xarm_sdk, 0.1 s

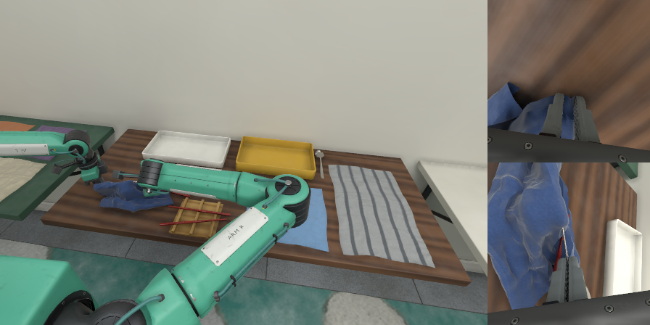R 585 -64 88, 58 44 -68, 67 22 71, 2. L 597 127 13, 3 -8 -100, 90 43 -1, 15. Base. Camera -41 -431 698, 78 4 -62, 8 -100 4
right.set_servo_cartesian([584.9, -64.4, 88.4, 134.0, -9.5, 117.8])
right.set_gripper_position(14)
left.set_servo_cartesian([597.0, 127.2, 13.4, -179.4, 4.9, 115.7])
left.set_gripper_position(112)
base.move(0.0, 0.0, 0.0)

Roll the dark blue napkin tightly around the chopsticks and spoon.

right.set_servo_cartesian([585.1, -64.4, 88.4, 133.9, -9.5, 117.8])
right.set_gripper_position(0)
left.set_servo_cartesian([593.6, 125.2, 11.6, -179.4, 4.9, 115.6])
left.set_gripper_position(81)
